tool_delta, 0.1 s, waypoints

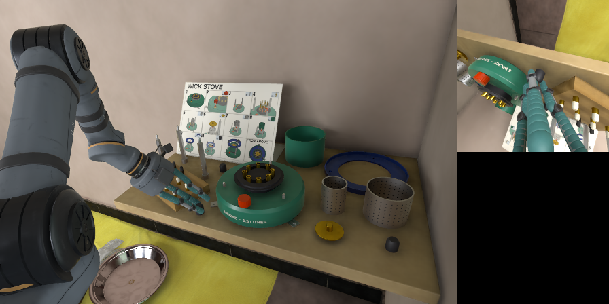R -132 484 625, 59 78 20, -74 62 -25, 30. Base. Camera 523, -5 46 88, 99 11 0

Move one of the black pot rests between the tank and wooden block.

R499503504500500501491 B500500500
